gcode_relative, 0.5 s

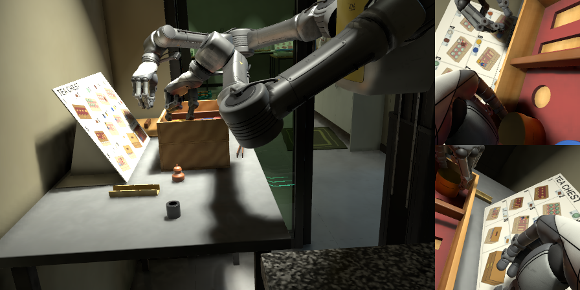R 723 -238 154, 3 9 -100, 34 93 9, 19, tips 16 33 134, 26 68 136, 7 68 135, -11 43 71. L 602 -26 135, 19 29 -94, -83 56 0, 33, tips 13 -16 134, 15 -82 135, 7 -49 68, -11 -47 60. Base. Camera 489 986 372, 0 -95 -30, -100 1 -5

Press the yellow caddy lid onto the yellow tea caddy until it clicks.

T2 G91 G1 X0.4 Y-0.3 Z-2.6 A0.0 B0.0 C0.0 S17.1
T2 M100 (thumb) -1.0 0.1 0.0
